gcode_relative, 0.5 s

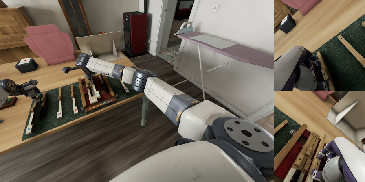R 751 -15 853, 1 0 -100, 100 -3 1, 16, tips 14 25 124, 15 67 125, 6 45 63, -10 43 56, -21 42 55. L 800 325 807, 2 0 -100, -100 2 -2, 28, tips 15 -17 124, 15 -76 126, 6 -43 74, -10 -40 66, -22 -39 60. Base. Camera 120 -40 1300, 60 -34 -72, -49 -87 0

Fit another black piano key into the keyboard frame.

T1 G91 G1 X-0.4 Y0.2 Z-19.0 A0.0 B0.0 C-0.3 S1.3
T2 G91 G1 X-0.2 Y-0.1 Z-15.5 A0.1 B-0.3 C0.0 S27.9
